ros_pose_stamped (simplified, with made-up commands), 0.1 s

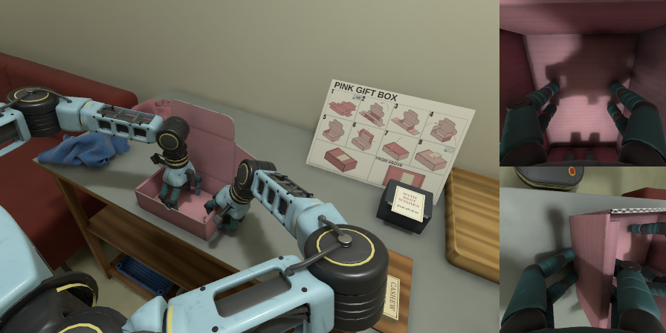R 479 -103 25, 1 45 -89, 2 89 45, 12, tips 19 -17 129, 19 11 128, -19 12 129, -19 -14 128. L 485 30 21, 0 0 -100, 100 -1 0, 71, tips 19 46 132, 19 -41 132, -19 -49 131, -19 47 132. Base. Camera 63 -389 614, 70 34 -63, 48 -88 5
right_pose: {position: {x: 0.4790, y: -0.1030, z: 0.0255}, orientation: {x: 0.011, y: 0.973, z: 0.232, w: 0.001}}
right_gripper: {position: 0.0118}
right_thumb: {thumb_x: 0.0187, thumb_y: -0.0168, thumb_z: 0.1292}
right_index: {index_x: 0.0186, index_y: 0.0111, index_z: 0.1280}
right_middle: {middle_x: -0.0186, middle_y: 0.0119, middle_z: 0.1285}
right_ring: {ring_x: -0.0186, ring_y: -0.0140, ring_z: 0.1284}
left_pose: {position: {x: 0.4852, y: 0.0299, z: 0.0209}, orientation: {x: 0.711, y: 0.703, z: 0.000, w: 0.000}}
left_gripper: {position: 0.0708}
left_thumb: {thumb_x: 0.0186, thumb_y: 0.0461, thumb_z: 0.1321}
left_index: {index_x: 0.0186, index_y: -0.0409, index_z: 0.1321}
left_middle: {middle_x: -0.0186, middle_y: -0.0487, middle_z: 0.1311}
left_ring: {ring_x: -0.0186, ring_y: 0.0467, ring_z: 0.1317}
base: {forward: 0.0000, left: 0.0000, turn_left: 0.000}

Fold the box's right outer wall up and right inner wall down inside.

right_pose: {position: {x: 0.4789, y: -0.1031, z: 0.0244}, orientation: {x: 0.010, y: 0.972, z: 0.235, w: -0.001}}
right_gripper: {position: 0.0150}
right_thumb: {thumb_x: 0.0187, thumb_y: -0.0183, thumb_z: 0.1297}
right_index: {index_x: 0.0186, index_y: 0.0138, index_z: 0.1286}
right_middle: {middle_x: -0.0186, middle_y: 0.0135, middle_z: 0.1285}
right_ring: {ring_x: -0.0186, ring_y: -0.0147, ring_z: 0.1286}
left_pose: {position: {x: 0.4833, y: 0.0294, z: 0.0562}, orientation: {x: 0.711, y: 0.703, z: -0.005, w: 0.007}}
left_gripper: {position: 0.0822}
left_thumb: {thumb_x: 0.0186, thumb_y: 0.0498, thumb_z: 0.1310}
left_index: {index_x: 0.0186, index_y: -0.0474, index_z: 0.1316}
left_middle: {middle_x: -0.0186, middle_y: -0.0493, middle_z: 0.1306}
left_ring: {ring_x: -0.0186, ring_y: 0.0494, ring_z: 0.1307}
